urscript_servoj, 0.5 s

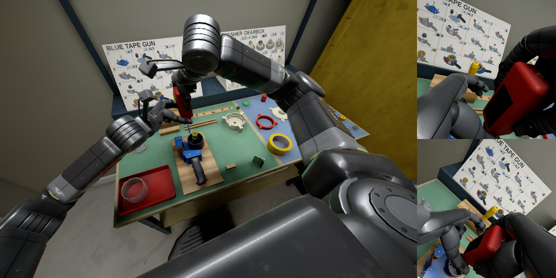R joints 83 34 -59 117 59 -103 63, 451 -102 288, 1 0 -100, 99 11 1, 35, tips 16 21 124, 21 72 125, 5 71 125, -10 43 56, -22 42 51. L joints 54 23 -60 114 25 -58 108, 475 -98 230, 10 -86 -50, -99 -11 0, 85, tips 14 3 124, 23 -96 125, 6 -97 125, -10 -40 66, -22 -39 59. Torso joints 353. Base. Head -22 51. Camera 67 -29 579, 58 -24 -78, -38 -93 0
servoj([1.4423, 0.6015, -1.0319, 2.0490, 1.0322, -1.7927, 1.1060]) # right
rq_move(162) # right
set_thumb([0.016, 0.021, 0.124]) # right
set_index([0.021, 0.072, 0.125]) # right
set_middle([0.005, 0.071, 0.125]) # right
set_ring([-0.010, 0.043, 0.056]) # right
set_little([-0.022, 0.042, 0.051]) # right
servoj([0.9421, 0.3947, -1.0433, 1.9944, 0.4434, -1.0154, 1.8810]) # left
rq_move(30) # left
set_thumb([0.014, 0.003, 0.124]) # left
set_index([0.023, -0.096, 0.125]) # left
set_middle([0.006, -0.097, 0.125]) # left
set_ring([-0.010, -0.040, 0.066]) # left
set_little([-0.022, -0.039, 0.059]) # left
set_torso([0.353])
set_base([0.000, 0.000, 0.0000])
set_head([-0.3876, 0.8846])

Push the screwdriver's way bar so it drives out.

servoj([1.4453, 0.5997, -1.0285, 2.0475, 1.0430, -1.7972, 1.1049]) # right
rq_move(200) # right
set_thumb([0.022, 0.070, 0.100]) # right
set_index([0.020, 0.043, 0.115]) # right
set_middle([0.005, 0.046, 0.114]) # right
set_ring([-0.011, 0.043, 0.056]) # right
set_little([-0.021, 0.042, 0.051]) # right
servoj([0.9418, 0.4100, -1.0528, 2.0450, 0.4342, -1.0452, 1.9112]) # left
rq_move(45) # left
set_thumb([0.015, -0.002, 0.125]) # left
set_middle([0.006, -0.096, 0.125]) # left
set_ring([-0.010, -0.040, 0.065]) # left
set_little([-0.021, -0.039, 0.059]) # left
set_base([0.000, 0.000, 0.0001])
